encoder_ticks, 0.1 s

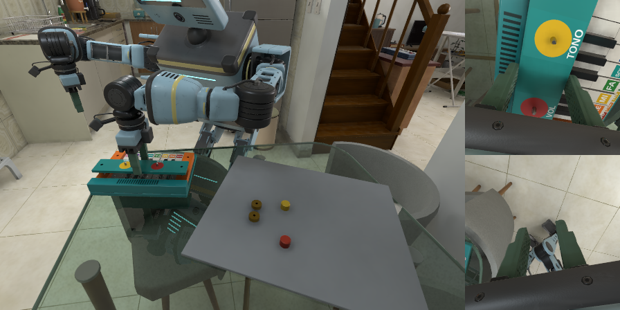R joints 138 74 -86 123 -79 101 78, 419 -351 136, -1 0 -100, -47 -88 0, 32. L joints 127 15 -87 88 -88 93 7, 533 22 75, 0 0 -100, -91 -40 0, 56. Torso joints 267. Base. Camera 940 481 479, -77 -33 -55, -41 91 2
3613,2888,1066,3446,1154,3200,2940,32,3496,2215,1055,3048,1044,3107,2129,56,267,0,0,2048

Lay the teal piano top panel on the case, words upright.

3613,2888,1066,3446,1154,3200,2940,32,3495,2216,1055,3049,1043,3106,2130,46,267,0,0,2048
